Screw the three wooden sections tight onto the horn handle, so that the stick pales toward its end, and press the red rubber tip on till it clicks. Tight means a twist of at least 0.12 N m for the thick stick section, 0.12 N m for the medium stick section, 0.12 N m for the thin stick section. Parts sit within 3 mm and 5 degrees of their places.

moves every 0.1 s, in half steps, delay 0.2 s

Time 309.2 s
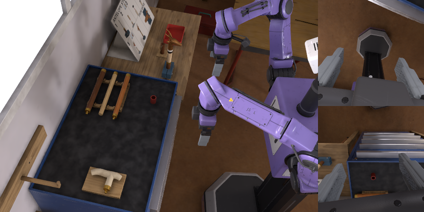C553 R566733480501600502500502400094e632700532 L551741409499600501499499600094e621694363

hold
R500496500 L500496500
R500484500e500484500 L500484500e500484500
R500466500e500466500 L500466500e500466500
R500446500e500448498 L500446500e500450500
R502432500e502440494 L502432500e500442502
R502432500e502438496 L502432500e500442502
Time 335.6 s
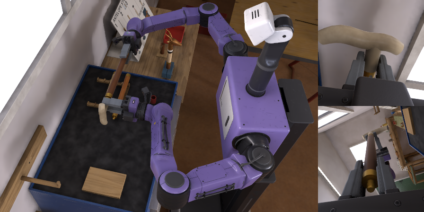C553 R480751500477498403539591489023e571740567 L462748441402501519498400497025e523729348

R500500500467496334500
R500498500467496334500e500498498
R502498500467498334500
R502500500467498336500
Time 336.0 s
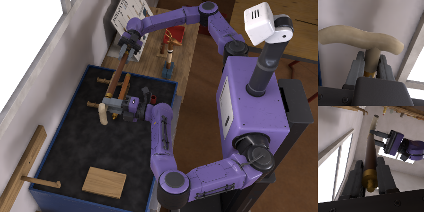C553 R479748500477500403594526478023e570739567 L462748441402501519498400497025e523729348

R502500500467498336500
R502500500467496336500
R502500498467496336500
R502500498465498336500
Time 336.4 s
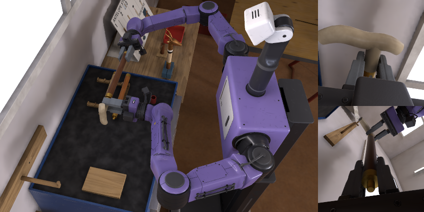C553 R477748500478501402579441482023e570738567 L462748441402501520498400497025e523729348

R502500498468498344500
R502500498477498383500
R500500500487498431500
R500500500
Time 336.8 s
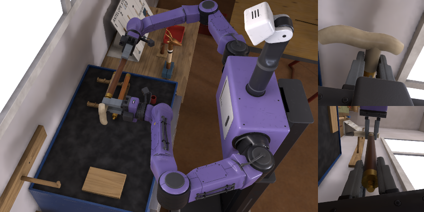C553 R475749500480501402504400498023e570737567 L462748441402501520498400497025e523729348

hold
hold
R502500500500500500500
hold
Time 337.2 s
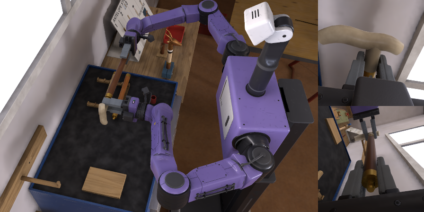C553 R475749500480501402497400500023e570737567 L462748441402501520498400497025e523729348

hold
R502500500510500549514
R500500500520500597512
R500500500529502638500e502512500 Le500500498
R500500500532502656500
R502500500533502662500
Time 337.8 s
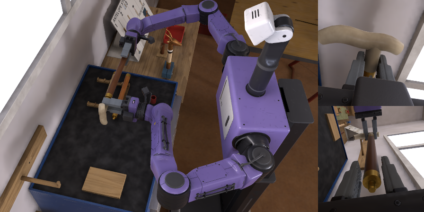C553 R475749500480501402533406492035e570737567 L462748441402501519498400497025e523729348

R502498500533502664500
R502498500535502664500
R500500500535502664500
R500500500535502664500
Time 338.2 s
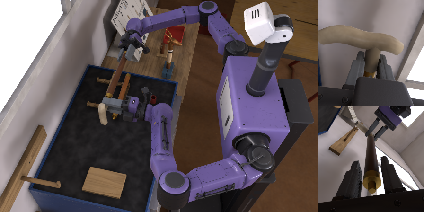C553 R477748500478501402588456480035e570739567 L462748441402501519498400497025e523729348

R500500498533502664500
R500500498533502664500
R502498500533502664500
R502498500533502664500e504510500
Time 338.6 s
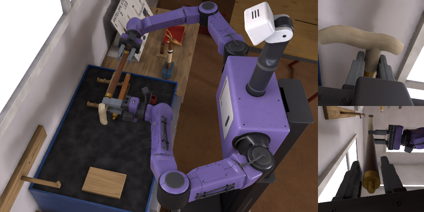C553 R479749500477499403583552480035e570739567 L462748441402501519498400497025e523729348

R502498500533502666500
R502500500533502666500
R500500500533502664500
R500500500535502664500
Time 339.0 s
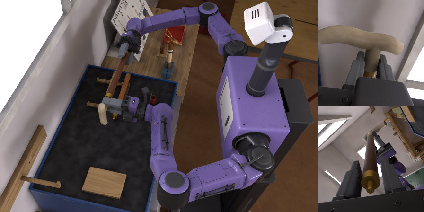C553 R480751499478498403522597492035e570741567 L462748441402501519498400497025e523729348

R500498500535502664500
R502500500535502664500
R502500500533502664500e504512500
R502500500533502664500
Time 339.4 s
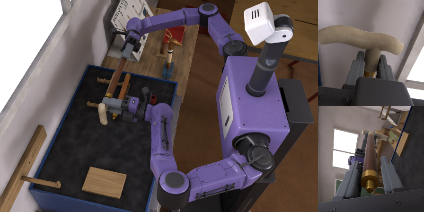C553 R478753500479497402432572513035e570742567 L462748441402501519498400497025e523729348

R500498498533500664500
R500498498533500664500
R500498500532500656481
R500500500523502617500
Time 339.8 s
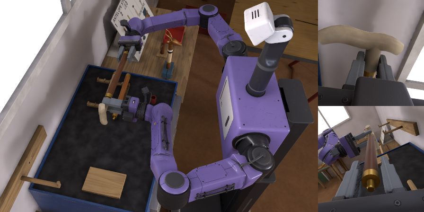C553 R476753500481498402402491519035e571743567 L462748441402501519498400497025e523729348

R502498500513502569500
R502500500
R502498500500500502500
R500498500490498455500
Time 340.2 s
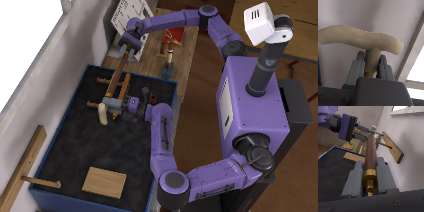C553 R475752500481499402419443516023e571744567 L462748441402501520498400497025e523729348

R500500500481498405500
R500500500471498366504
R502500500468498346500
R502498500467498340500
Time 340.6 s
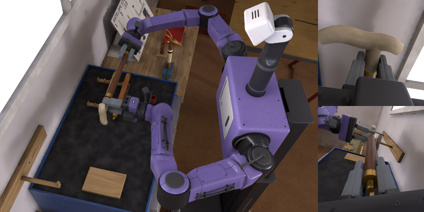C553 R475752500481498402407468519023e571743567 L462748441402501519498400497025e523729348

R502498500467498336500e502498500
R500500500467498336500
R500500500467498336500
R500502500467498336500
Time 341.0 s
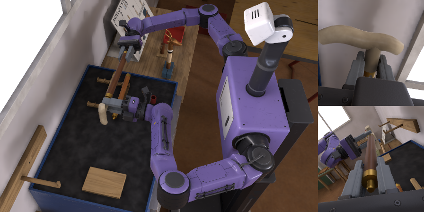C553 R477753500479497402416551516023e571742567 L462748441402501519498400496025e523729348

R500500500467498336500
R502500500467498336500
R502500500467498336500
R502500500467498334500
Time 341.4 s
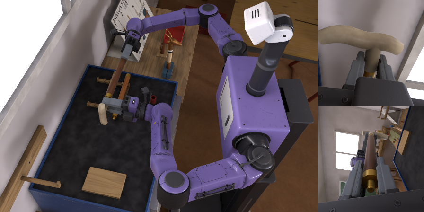C553 R479752499478497403496600498023e570741567 L462748441402501519498400497025e523729348

R502500500467498334500
R500500500467498334500
R502500500467498336500
R502500500467496336500
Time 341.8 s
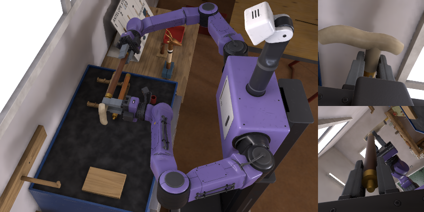C553 R479750499477498403566573483023e570740567 L462748441402501519498400497025e523728348

R502498500467496336500
R500500498467496336500e498498498
R500500498467498336500
R500500498465498336500
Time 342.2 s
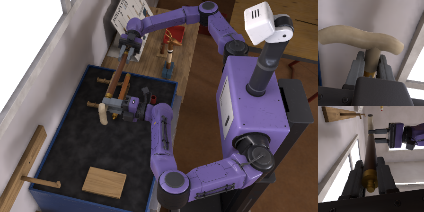C553 R478748500477501403596481478023e570738567 L462748441402501519498400497025e523728348

R500500498465498336500
R502500498465498336500
R502500500470498352500
R502498500487498433500
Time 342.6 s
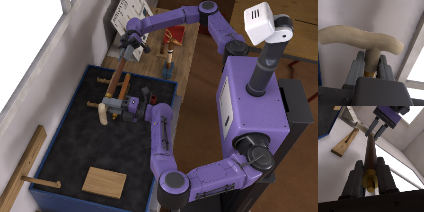C553 R476748500479501402555418487023e570738567 L462748441402501520498400497025e523729348

R502500500506500528515
R502500498522500605512
R502500498529500644500e502512500 Le500500498
R500500500532502658500
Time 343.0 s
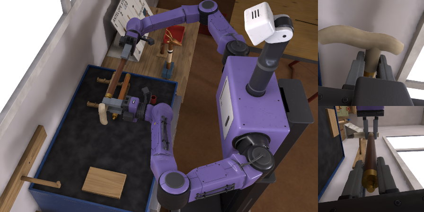C553 R475749500480501402527404494037e570737567 L462748441402501520498400497025e523729348

R500498500533502662500
R500498500533502664500
R502498500535502664500
R502500500535502664500
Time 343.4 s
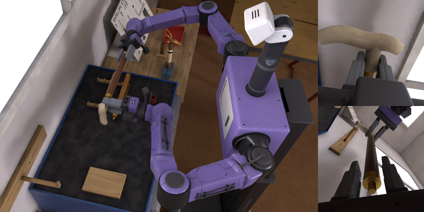C553 R477748500478501402588456480035e570739567 L462748441402501519498400497025e523729348

R502498500533502664500
R502500500533502664500
R500500500533502664500
R500500500533502666500
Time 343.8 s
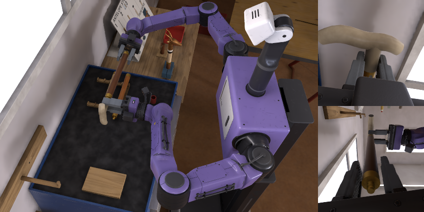C553 R479749499477499403588543479035e570740567 L462748441402501519498400497025e523729348

R500500500535502666500e500514498
R500498500535502666500
R502500500533502664500
R502500500533502664500
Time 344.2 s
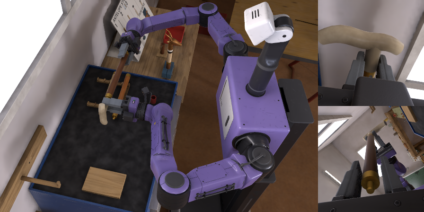C553 R479751499478498403511599495035e570741567 L462748441402501519498400497025e523729348

R502500500533502664500
R500500500533502664500
R500500500533502664500
R500500500533502664500
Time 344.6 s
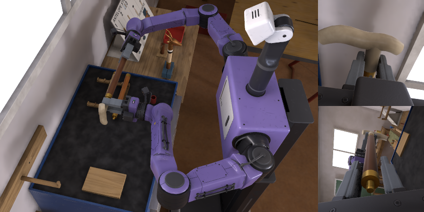C553 R478753499479497402440579510035e570742567 L462748441402501519498400497025e523729348

R500500500533502664500
R500500500535502664500
R502500500532502656500
R502498500525500616500
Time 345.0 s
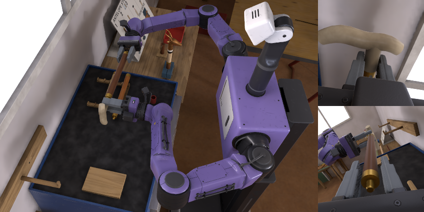C553 R476753500481497402402502519035e570743567 L462748441402501519498400497025e523729348

R502500500513500569500
hold
hold
hold
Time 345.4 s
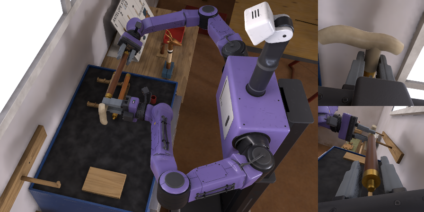C553 R475752500481499402419444516035e570744567 L462748441402501519498400497025e523729348

hold
R500498498500500500481
hold
hold
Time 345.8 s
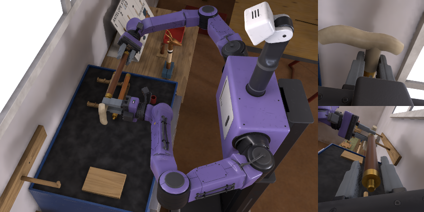C553 R475752500481499402420442516023e570744567 L462748441402501519498400497025e523729348

R502500500
R502500500499500492500
R502500500490500451500e502504500
R500498498480498403500
R500498498473498364500
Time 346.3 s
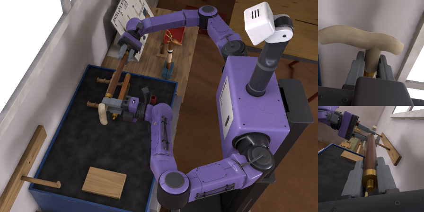C553 R475752500481499402419444516023e570744567 L462748441402501519498400497025e523729348

R502498498470498346500
R502500498467498340500
R502500498467498338500
R502500498467498336500
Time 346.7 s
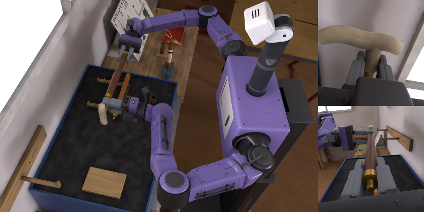C553 R476753500480497402404520519023e570743567 L462748441402501519498400496025e523729348

R502498498467498336500
R500500498467498334500
R500500498467498336500
R500500498467496336500
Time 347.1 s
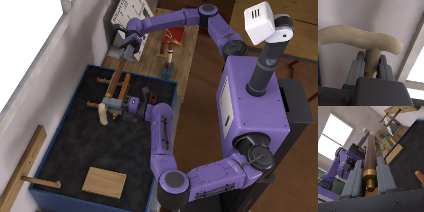C553 R478752499478497402455589507023e570741567 L462748441402501519498400497025e523728348

R502500500467498336500e500498500
R502500500467498336500
R502500498467498336500
R502500498465498336504
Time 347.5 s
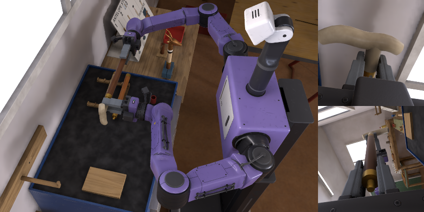C553 R479751499477498403529595491023e570741567 L462748441402501519498400497025e523729348

R500500498465496334500
R500500498467496334500
R500498500467496336500
R502498500467498336500
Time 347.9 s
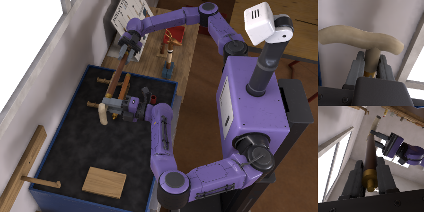C553 R478749499477500403594526477023e570740567 L462748441402501519498400497025e523729348

R502500500467498336500
R502500498467498336500
R502500498465498336500
R502500498465498336500e498496498
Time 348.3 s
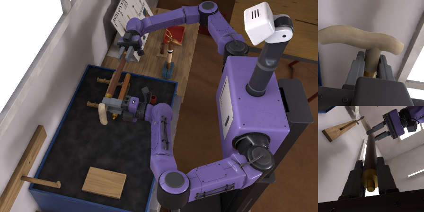C553 R476748500478501402579441482023e570738567 L462748441402501520498400497025e523729348

R502500500468498352500
R502500500485498431500
R502500500506498524515
R500498498522500601512
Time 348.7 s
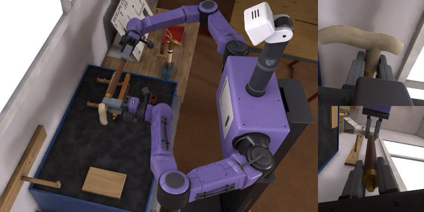C553 R475749500479501402519402495023e570737567 L462748441402501520498400497025e523729348

R500498498529500638500
R500498498530502652500
R502500500532502656500e502514500 Le500498500
R502500500532502658500
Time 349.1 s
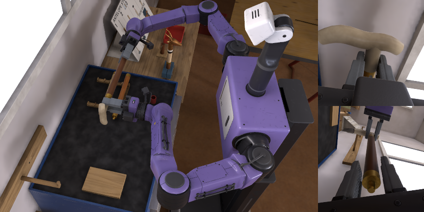C553 R476748499479501402559421486035e569738567 L462748441402501519498400497025e523729348

R502500500533502660500
R500500500533502660500
R500498500533502660500
R500500500532502658500
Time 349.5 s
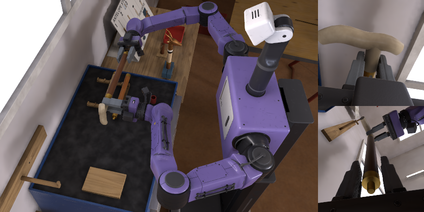C553 R478748499477500403597494477035e570740567 L462748441402501519498400497025e523728348

R500498500532502658500
R500500500532502658500
R500498500532502658500
R500500500532502658500
